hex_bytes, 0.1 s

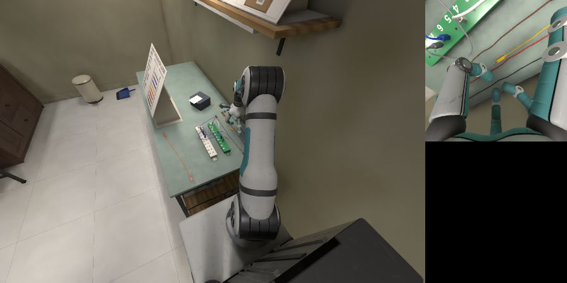R 145 696 711, 0 100 0, 91 0 41, 24, tips 0 -20 132, 112 -36 130, 11 16 132, -12 16 132, -112 -37 130. Base. Head -25 51. Camera 780, 0 78 63, 100 0 0

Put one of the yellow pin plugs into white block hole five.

800800800800800800D5A800800800800800800800800800800800800800800800800800800800800
